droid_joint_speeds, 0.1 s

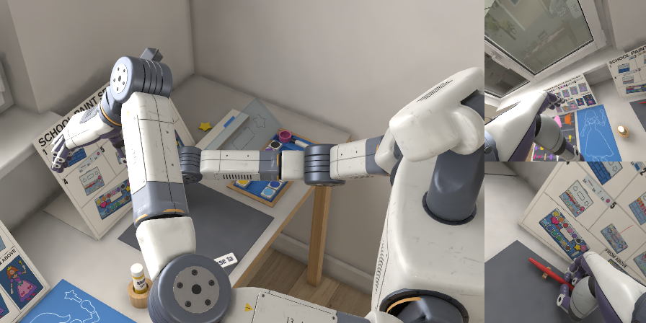R joints 37 29 -29 62 19 -56 35, 685 -369 5, 0 0 -100, 94 -34 0, 0, tips 18 35 106, 19 55 108, 6 44 70, -10 40 62, -21 40 56. L joints 109 9 -73 70 69 -97 57, 626 -10 518, 0 0 -100, -100 0 0, 96, tips 15 12 123, 21 -106 124, 4 -106 125, -13 -107 122, -28 -104 102. Torso joints 660. Base. Camera 204 746 1310, 16 -70 -69, -98 -21 -1

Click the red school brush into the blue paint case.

[0.01, 0.03, 0.01, 0.07, 0.02, -0.08, -0.01, 1.00, 0.000, 0.000, 0.000, 0.000, 0.000, 0.000, 0.000, 0.000, -0.017, 0.001, 0.000, -0.014, 0.000, 0.000, 0.000, 0.00, -0.01, 0.00, -0.01, 0.00, 0.00, -0.01, 0.00, 0.000, 0.000, 0.000, 0.000, 0.000, 0.000, 0.000, 0.000, 0.000, 0.000, 0.000, 0.000, 0.000, 0.000, 0.000, 0.000, 0.000, 0.000, 0.00]
